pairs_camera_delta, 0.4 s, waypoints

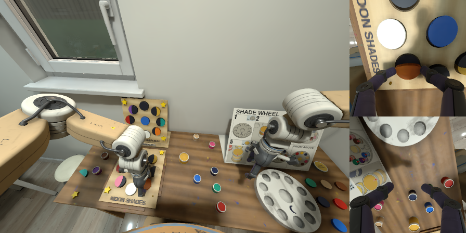R 302 205 476, 0 73 69, -50 60 -63, 52, tips 0 -35 146, 0 34 147. L -130 305 532, 0 73 69, 11 -68 72, 44, tips 0 31 146, 0 -29 146. Base. Camera 623, 0 -72 -69

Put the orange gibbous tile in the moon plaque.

R: position x=+0 y=+0 z=+0 grip=+1 thumb thumb_x=+0 thumb_y=+0 thumb_z=+0 index index_x=+0 index_y=+0 index_z=+0 | L: position x=+0 y=+3 z=+3 grip=-14 thumb thumb_x=+0 thumb_y=+0 thumb_z=+0 index index_x=+0 index_y=+1 index_z=+0 | base forward=+0 left=+0 turn_left=+0.0
